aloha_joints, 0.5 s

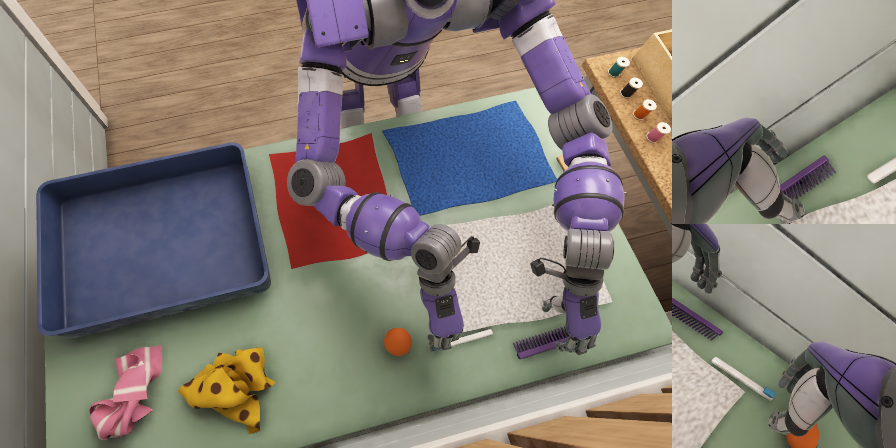R joints 83 21 -45 83 28 -83 38, 649 -103 99, -1 0 -100, 100 1 -1, 35, tips 15 22 124, 21 72 125, 4 72 125, -12 73 122. L joints 95 18 -56 59 37 -69 35, 718 127 100, -1 0 -100, -100 -2 1, 62, tips 15 -8 124, 21 -85 126, 4 -85 125, -12 -86 122. Torso joints 404. Base. Camera 744 -355 1040, -36 10 -93, 25 97 1
[1.664, 0.321, -0.971, 1.034, 0.649, -1.201, 0.604, 0.65, 0.015, -0.008, 0.124, 0.021, -0.085, 0.126, 0.004, -0.085, 0.125, -0.012, -0.086, 0.122, 1.448, 0.363, -0.792, 1.452, 0.487, -1.444, 0.661, 0.37, 0.015, 0.022, 0.124, 0.021, 0.072, 0.125, 0.004, 0.072, 0.125, -0.012, 0.073, 0.122, 0.404, 0.000, 0.000, 0.000]

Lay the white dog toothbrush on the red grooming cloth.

[1.660, 0.269, -0.968, 0.861, 0.647, -1.083, 0.535, 0.65, 0.015, -0.008, 0.124, 0.021, -0.086, 0.126, 0.004, -0.085, 0.125, -0.012, -0.086, 0.122, 1.485, 0.233, -0.826, 1.204, 0.430, -1.301, 0.642, 0.37, 0.015, 0.022, 0.124, 0.021, 0.072, 0.125, 0.004, 0.073, 0.125, -0.012, 0.073, 0.122, 0.404, 0.000, 0.000, 0.000]
